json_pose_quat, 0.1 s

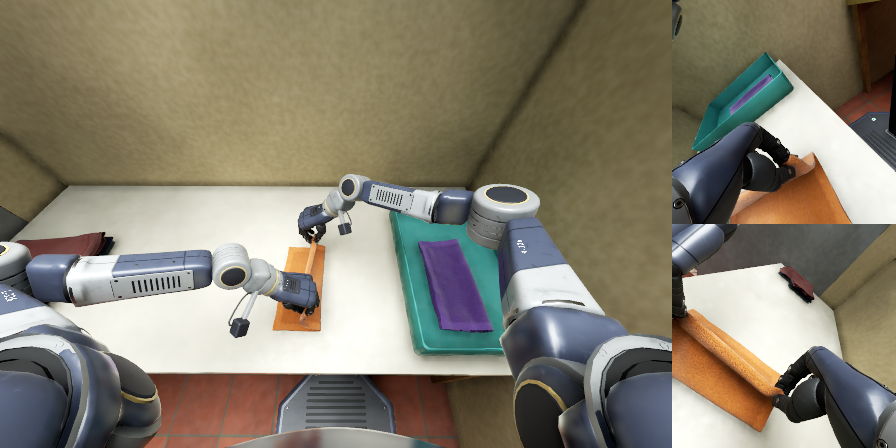R 514 77 102, -1 6 -100, -1 100 6, 2, tips 16 34 125, 20 52 126, 6 51 127, -13 47 122, -27 49 109. L 298 84 102, 0 0 -100, -1 100 0, 0, tips 17 -40 125, 22 -56 127, 8 -53 127, -13 -48 122, -27 -48 109. Base. Head 0 52. Camera 110 1 694, 62 0 -79, 0 -100 0
{"right": {"position": [0.514, 0.077, 0.102], "rotation": [0.003, 0.004, -1.000, -0.031], "gripper": 0.002, "thumb": [0.016, 0.034, 0.125], "index": [0.020, 0.052, 0.126], "middle": [0.006, 0.051, 0.127], "ring": [-0.013, 0.047, 0.122], "little": [-0.027, 0.049, 0.109]}, "left": {"position": [0.298, 0.084, 0.102], "rotation": [0.001, 0.003, -1.000, 0.000], "gripper": 0.000, "thumb": [0.017, -0.040, 0.125], "index": [0.022, -0.056, 0.127], "middle": [0.008, -0.053, 0.127], "ring": [-0.013, -0.048, 0.122], "little": [-0.027, -0.048, 0.109]}, "base": [0.000, 0.000, 0.000], "head": [0.001, 0.902]}

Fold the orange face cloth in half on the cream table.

{"right": {"position": [0.516, 0.093, 0.092], "rotation": [-0.001, 0.004, -1.000, -0.026], "gripper": 0.000, "thumb": [0.021, 0.074, 0.103], "index": [0.019, 0.030, 0.115], "middle": [0.005, 0.036, 0.118]}, "left": {"position": [0.298, 0.101, 0.093], "rotation": [0.001, 0.003, -1.000, -0.001], "thumb": [0.021, -0.080, 0.102], "index": [0.019, -0.031, 0.115], "middle": [0.005, -0.038, 0.119], "ring": [-0.013, -0.047, 0.122], "little": [-0.027, -0.049, 0.109]}}
